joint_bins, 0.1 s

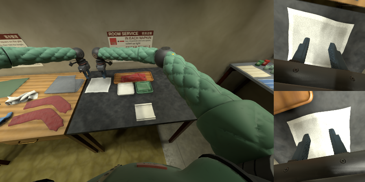R joints 87 3 -96 67 89 -83 -22, 872 209 921, 0 0 -100, -100 7 0, 43. L joints 101 46 -117 86 99 -71 -57, 883 361 921, 0 -1 -100, 100 -6 0, 43. Torso joints 681. Base. Head -7 46. Camera 147 0 1441, 68 -9 -72, -12 -99 1

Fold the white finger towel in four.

128 128 128 128 128 128 128 99 128 128 128 128 128 128 128 100 128 128 133 128 128 128
